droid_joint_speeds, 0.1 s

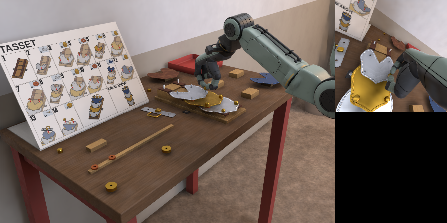R joints 1 -4 119 -6 -79 10, 540 -10 851, 0 0 -100, 98 -20 0, 0, tips 23 41 129, 25 67 131, 8 54 75, -13 51 67. Torso joints 660. Base. Camera -190 783 1277, 69 -58 -43, -65 -76 -1

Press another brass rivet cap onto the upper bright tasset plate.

[0.00, -0.01, -0.03, 0.00, 0.04, 0.01, 1.00, 0.000, 0.000, 0.000, 0.000, 0.000, 0.000, 0.000, 0.000, 0.000, 0.000, 0.000, 0.000, 0.000, 0.000, 0.000, 0.00]
